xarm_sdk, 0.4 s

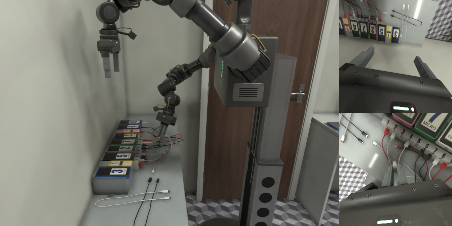R 416 -104 935, 30 33 -90, 74 -67 0, 11. L 571 182 1339, 0 0 -100, 0 100 0, 110. Base. Camera 299 1087 1502, 5 -94 -34, -100 -6 0
right.set_servo_cartesian([416.0, -103.9, 935.2, -179.8, -26.5, 47.8])
right.set_gripper_position(84)
left.set_servo_cartesian([571.2, 181.9, 1339.5, 180.0, -0.1, 180.0])
left.set_gripper_position(850)
base.move(0.0, 0.0, 0.0)

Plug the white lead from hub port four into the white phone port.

right.set_servo_cartesian([458.9, -172.3, 920.2, -180.1, -27.4, 21.3])
right.set_gripper_position(0)
left.set_servo_cartesian([571.5, 182.5, 1339.2, 180.0, -0.1, 180.0])
base.move(0.2, 0.0, 0.0)
